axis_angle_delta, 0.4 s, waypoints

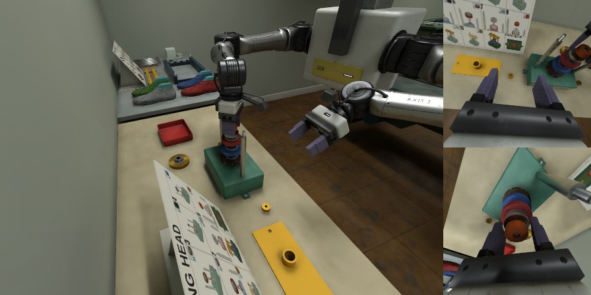R 579 -1 214, 0 0 -100, 78 63 0, 48. L 489 206 238, 83 -17 -54, -20 -98 0, 66. Base. Camera 907 492 572, -40 -69 -60, -85 52 -4

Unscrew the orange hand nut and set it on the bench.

right position: 0.0 0.0 0.0; rotation: 0.02 0.02 -1.00 2.3; gripper: 0.8
left position: 0.0 0.0 0.0
base: 0.0 0.0 0.0
